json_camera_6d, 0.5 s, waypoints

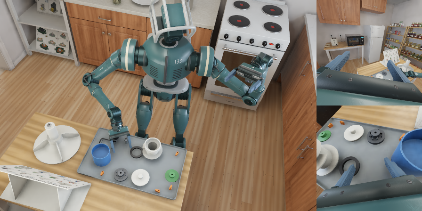R -207 245 1551, 20 97 11, -94 22 -25, 86. L 349 -92 1177, -70 56 -43, -70 -44 56, 110. Base. Camera 1394, 4 -65 -76
{"right": {"position": [-0.207, 0.245, 1.551], "rotation": [0.268, 0.049, -0.962, -0.942, 0.223, -0.251], "gripper": 0.086}, "left": {"position": [0.349, -0.092, 1.177], "rotation": [-0.129, -0.699, -0.703, -0.700, -0.438, 0.564], "gripper": 0.110}, "base": [0.000, 0.000, 0.000]}

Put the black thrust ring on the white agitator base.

{"right": {"position": [-0.183, 0.238, 1.554], "rotation": [0.501, -0.052, -0.864, -0.742, 0.488, -0.460], "gripper": 0.090}, "left": {"position": [0.349, -0.092, 1.177], "rotation": [-0.129, -0.699, -0.703, -0.700, -0.438, 0.564], "gripper": 0.110}, "base": [0.000, 0.000, 0.000]}
